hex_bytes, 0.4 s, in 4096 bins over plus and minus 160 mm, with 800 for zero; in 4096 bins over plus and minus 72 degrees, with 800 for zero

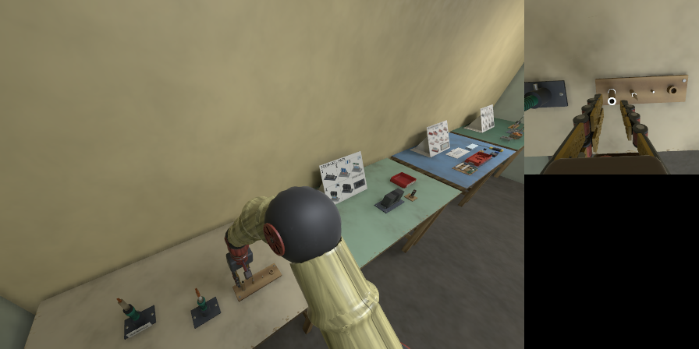R -82 820 401, 0 100 0, 87 0 50, 30. Base. Camera 933, 0 58 82, 100 0 0

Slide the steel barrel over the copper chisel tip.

80280993D800800800C6C800800800
